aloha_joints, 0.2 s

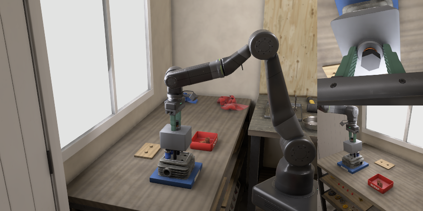R joints -45 27 77 0 76 -165, 453 303 241, 0 0 -100, -50 86 0, 43. Torso joints 438. Base. Camera -633 1105 785, 79 -52 -31, -56 -83 -4
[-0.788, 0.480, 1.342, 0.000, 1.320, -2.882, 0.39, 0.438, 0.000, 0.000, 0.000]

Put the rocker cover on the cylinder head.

[-0.788, 0.498, 1.375, 0.000, 1.267, -2.882, 0.30, 0.438, 0.000, 0.000, 0.000]
